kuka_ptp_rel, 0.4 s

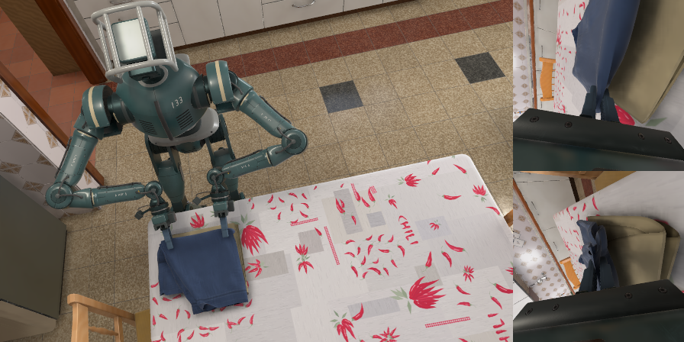R joints 70 34 -106 122 7 -81 12, 465 -84 93, 80 7 -60, -60 -1 -80, 8. L joints 69 42 -105 125 6 -78 11, 462 117 92, 79 -7 -61, -61 0 -80, 9. Torso joints 394. Base. Camera 1037 280 1404, -52 -1 -85, 17 98 -11

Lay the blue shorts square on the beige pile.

R: PTP_REL {A1 -3.67, A2 -0.77, A3 -3.41, A4 0.75, A5 -9.26, A6 -3.50, A7 3.18}
R: GRIP(4.7)
L: PTP_REL {A1 -3.26, A2 -0.84, A3 -3.93, A4 0.87, A5 -9.53, A6 -3.44, A7 4.07}
L: GRIP(5.2)
